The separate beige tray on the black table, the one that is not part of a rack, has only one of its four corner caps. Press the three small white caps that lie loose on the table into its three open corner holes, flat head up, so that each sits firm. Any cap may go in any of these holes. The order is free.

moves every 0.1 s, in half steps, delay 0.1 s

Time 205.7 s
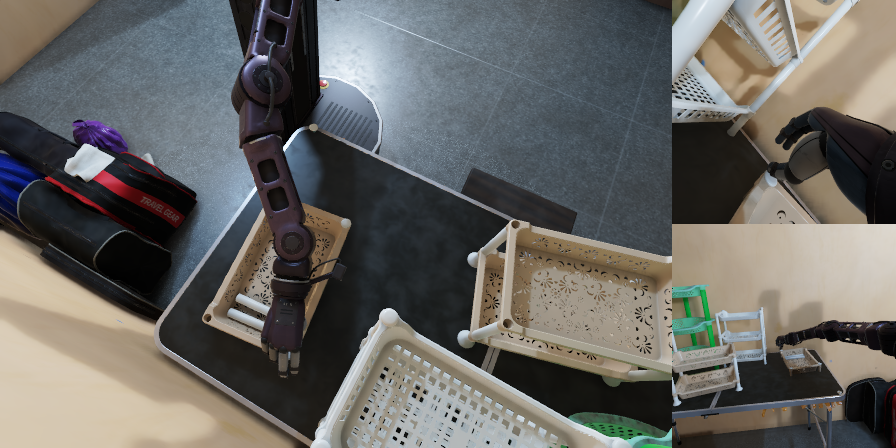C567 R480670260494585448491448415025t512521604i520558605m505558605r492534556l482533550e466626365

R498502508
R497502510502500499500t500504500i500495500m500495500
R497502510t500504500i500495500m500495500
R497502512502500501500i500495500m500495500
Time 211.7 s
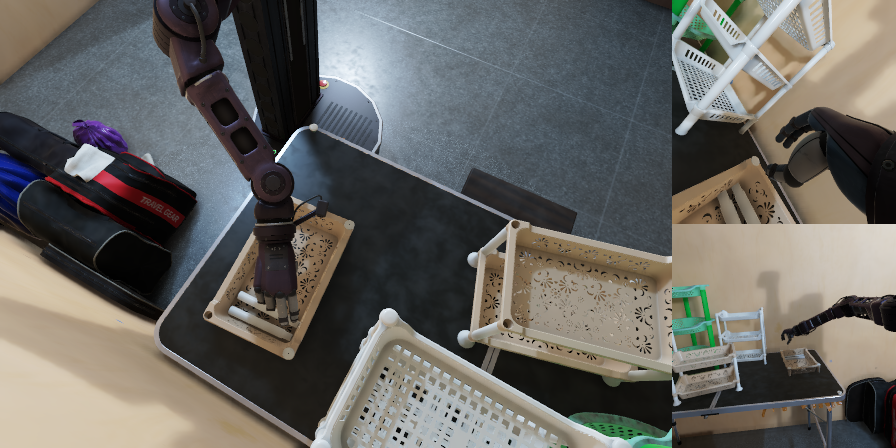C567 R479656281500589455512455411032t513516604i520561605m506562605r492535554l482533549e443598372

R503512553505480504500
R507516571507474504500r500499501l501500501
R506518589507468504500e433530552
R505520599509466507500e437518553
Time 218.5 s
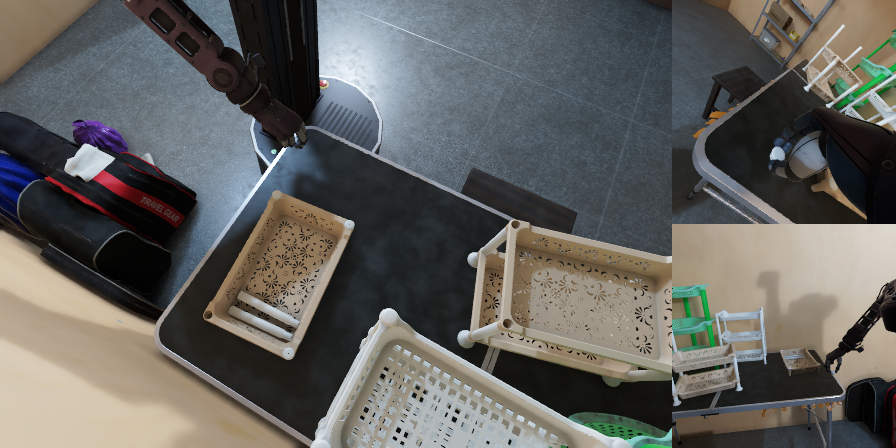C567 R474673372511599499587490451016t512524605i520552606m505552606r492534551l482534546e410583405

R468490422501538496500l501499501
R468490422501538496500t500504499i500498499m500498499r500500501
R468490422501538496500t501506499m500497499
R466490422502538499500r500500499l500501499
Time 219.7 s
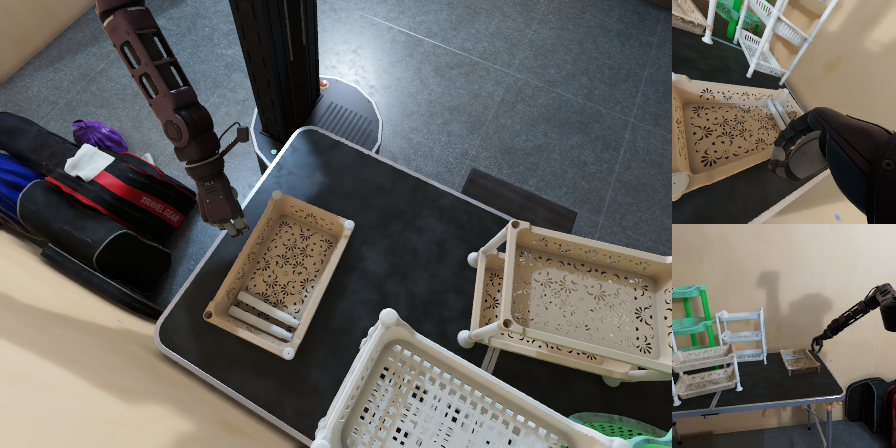C567 R452667320517598493519490402015t513524604i520552605m506552605r492535550l482534545e416587395

R468490422502538499500
R468490422502538499500e540518455
R468492422501538498500e542528454
R468498422501538498500e551532454
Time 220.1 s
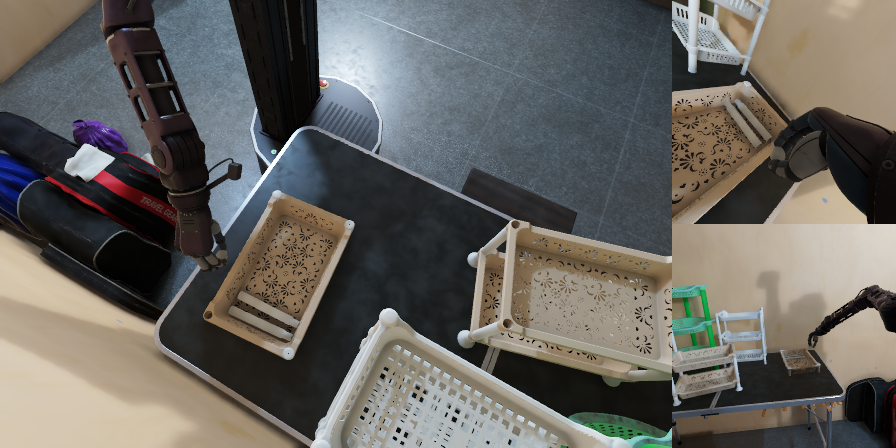C567 R445665303517598490491492401015t513524604i520552605m506552605r492535550l482534545e424589386

R469506427502538499500
R476516439502534499500
R484524454501530498500
R490524468500524500500
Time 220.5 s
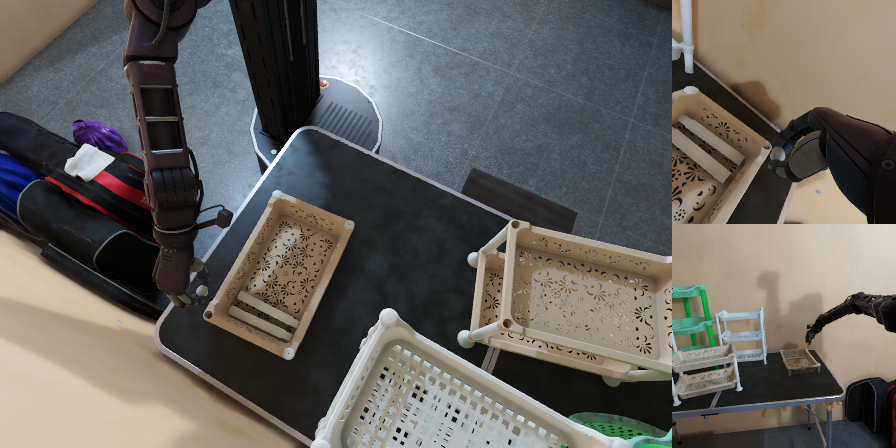C567 R438666287517598488464495407015t513524604i520552605m506552605r492535550l482534545e436596376

R495520480499516502500
R500510492499508502500
hold
R501498504
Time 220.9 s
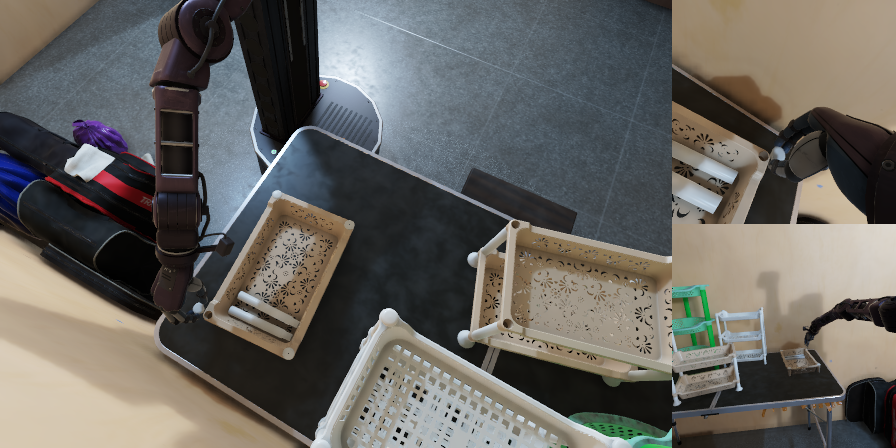C567 R437671282516598486452496412015t513524604i520552605m506552605r492535550l482534545e446602371

hold
hold
R506500502
R510502501
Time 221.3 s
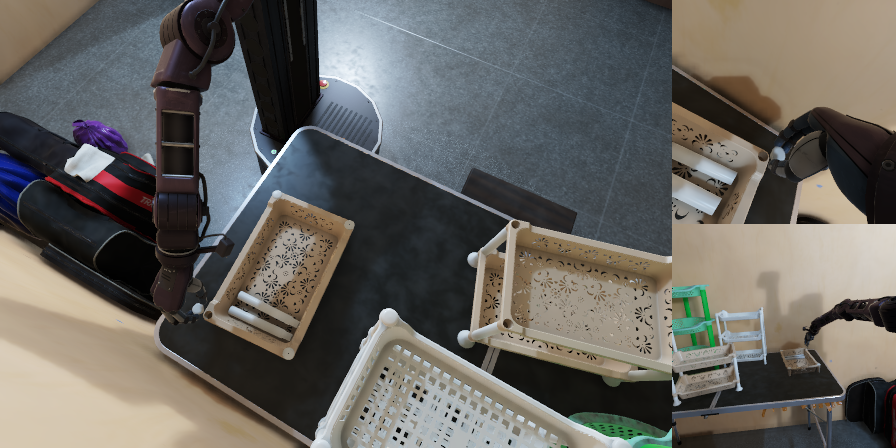C567 R436671282516598486452495412015t513524604i520552605m506552605r492535550l482534545e446603371

R510504501
R510504501
R511504499
R511504499
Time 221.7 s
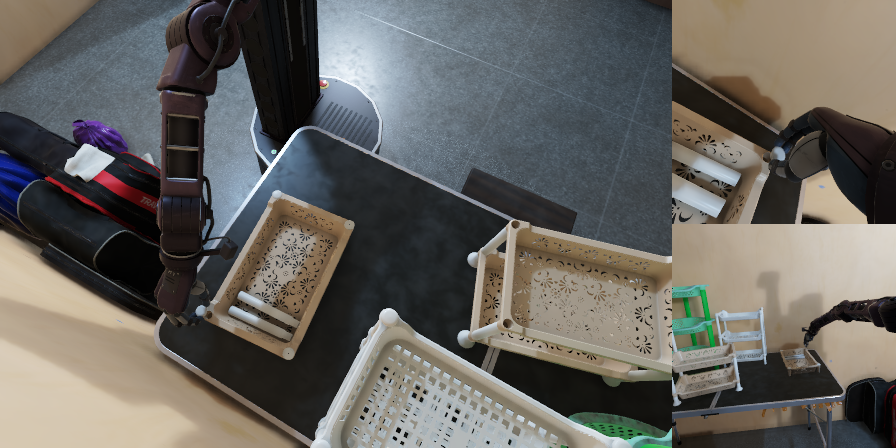C567 R438672281516598486452495412015t513524604i520552605m506552605r492535550l482534545e448604370

R506504502
R503504505
R503504505
R503504505499500502500
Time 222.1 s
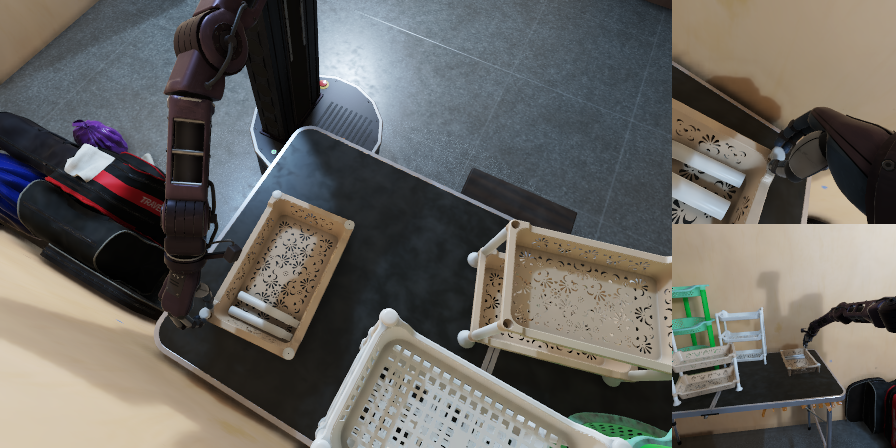C567 R439674280516598486452495412015t513524604i520552605m506552605r492535550l482534545e450606369

R503502503504500509500
R505498504508500517500
R505498504507500512500
R503500503503500505500
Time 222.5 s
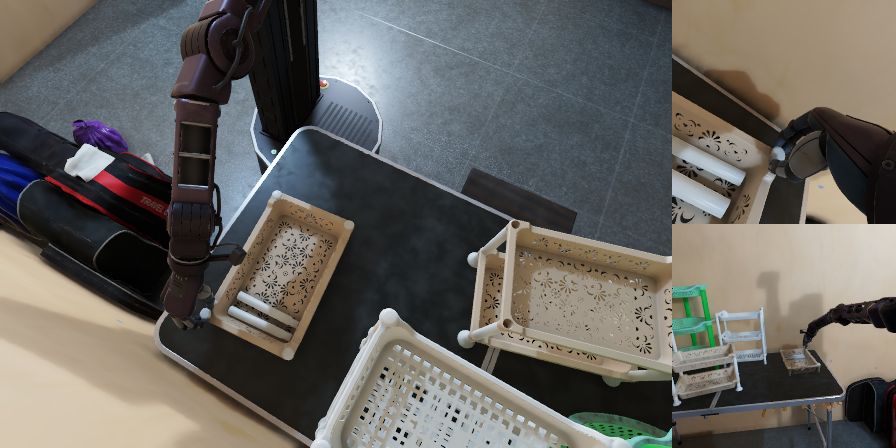C567 R439675280510599489453495412015t513524604i520552605m506552605r492535550l482534545e453608368

hold
hold
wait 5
Rt500506499i500498500
Rt500503500i500499500m500499500
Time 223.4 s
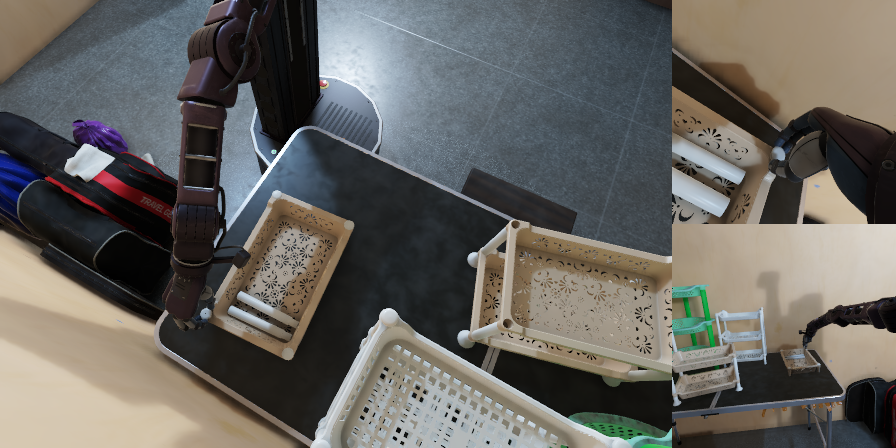C567 R439675280508599490453495412015t513524604i520552605m506552605r492535550l482534545e455609368

Rt500499500i500500499m500501500
Rt500497500i500502500m500502500
Rt500495500i500504500m500504500
Rt500496500
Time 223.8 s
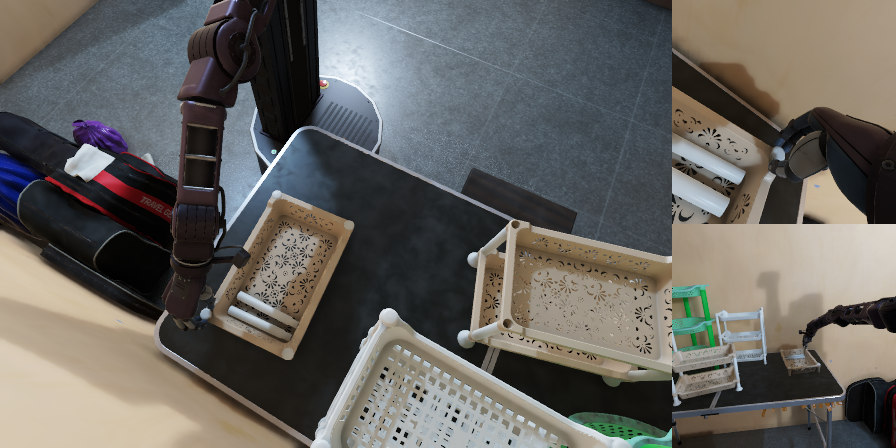C567 R439675280508599490453495412017t512523604i520553605m506554605r492535550l482534545e455609368

Rm500502500
hold
Rt500497500
R503496505
R503492505
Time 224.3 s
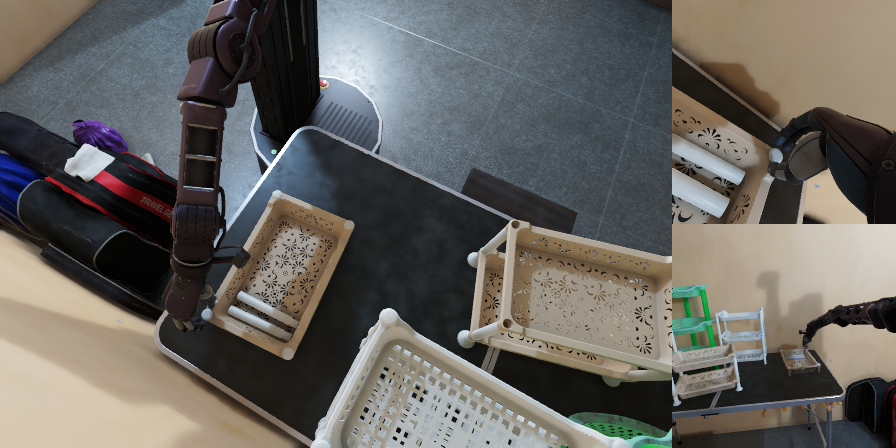C567 R439675280508599490453495412023t512521604i520557605m506557605r492535550l482534545e455609368

R501488504t500499500i500501500m500501500
R501484504t500502500m500502500r500499502l500500501
R503488505i500501500r500498503l500500502
Ri500501500l500500503
